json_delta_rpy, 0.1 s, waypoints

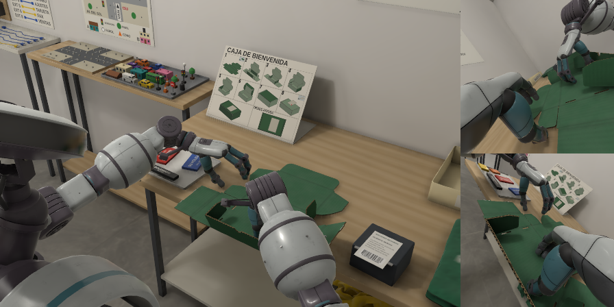R 761 -30 23, 3 0 -100, 86 51 3, 68, tips 21 14 153, 30 102 155, 6 102 154. L 892 162 48, 19 -50 -85, -30 79 -53, 72, tips 21 -12 153, 30 -104 154, 6 -104 154. Base. Camera -97 -578 898, 68 51 -52, 60 -80 -1

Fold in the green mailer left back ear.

{"right": {"position": {"x": 0.9, "y": -0.5, "z": -2.8}, "rotation": {"roll": -0.3, "pitch": 0.1, "yaw": 0.8}, "grip": 0.56, "thumb": {"thumb_x": 0.3, "thumb_y": 0.0, "thumb_z": -0.7}, "index": {"index_x": 0.1, "index_y": -0.6, "index_z": 0.0}, "middle": {"middle_x": 0.0, "middle_y": 0.6, "middle_z": 0.9}}, "left": {"position": {"x": -1.2, "y": 0.2, "z": 0.0}, "thumb": {"thumb_x": 0.1, "thumb_y": -0.3, "thumb_z": 0.0}, "index": {"index_x": -0.1, "index_y": -0.7, "index_z": 0.0}, "middle": {"middle_x": 0.1, "middle_y": 0.5, "middle_z": 0.0}}, "base": {"forward": 0.7, "left": -0.1, "turn_left": 0.0}}
